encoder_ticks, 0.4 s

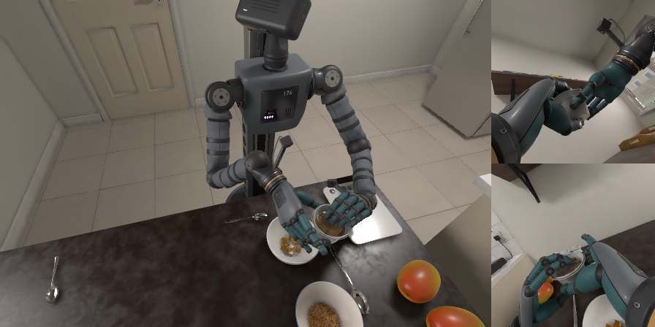R joints 28 12 -19 123 13 -65 76, 530 -28 958, 49 77 -41, 87 -44 23, 91, tips 15 11 127, 26 143 97, 3 90 127, -14 82 125, -29 105 102. L joints 36 24 -40 82 -2 39 53, 529 -24 953, 47 -88 -5, -3 5 -100, 49, tips 16 -18 124, 20 -82 125, 4 -82 125, -12 -82 121, -27 -88 110. Torso joints 597. Camera 764 -272 1464, -67 16 -73, 25 97 -1
2362,2188,1834,3450,2200,1311,2908,91,15,11,127,26,143,97,3,90,127,-14,82,125,-29,105,102,2461,2323,1589,2976,2023,2486,2652,49,16,-18,124,20,-82,125,4,-82,125,-12,-82,121,-27,-88,110,597

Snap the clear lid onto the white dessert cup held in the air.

2362,2187,1833,3450,2199,1313,2909,76,13,24,127,26,143,97,3,83,126,-13,76,125,-28,105,102,2461,2322,1589,2976,2023,2485,2652,34,20,-62,108,20,-56,120,5,-67,122,-12,-78,121,-28,-89,109,597
